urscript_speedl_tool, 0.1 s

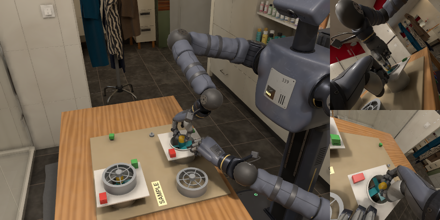R 55 656 870, 0 100 -1, -77 0 63, 16, tips 15 32 124, 24 64 125, 6 63 124, -10 42 56, -22 41 51. L 104 672 815, -51 64 58, 43 77 -47, 0, tips 21 -44 80, 18 -43 122, 6 -44 74, -10 -40 66, -22 -39 60. Base. Camera 757, -1 52 85, 100 2 0

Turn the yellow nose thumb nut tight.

speedl(in_tool([0.000, -0.003, 0.003, -0.02, 0.01, 0.95]), a=5) # right
rq_move(251) # right
set_thumb([0.000, 0.000, 0.000]) # right
set_index([0.000, 0.000, 0.000]) # right
set_middle([0.000, 0.000, 0.000]) # right
set_ring([0.000, 0.000, 0.000]) # right
set_little([0.000, 0.000, 0.000]) # right
speedl(in_tool([0.000, 0.000, 0.000, 0.00, 0.00, 0.00]), a=5) # left
rq_move(255) # left
set_thumb([0.000, 0.000, 0.000]) # left
set_index([0.000, 0.000, 0.000]) # left
set_middle([0.000, 0.000, 0.000]) # left
set_ring([0.000, 0.000, 0.000]) # left
set_little([0.000, 0.000, 0.000]) # left
set_base([0.000, 0.000, 0.00])
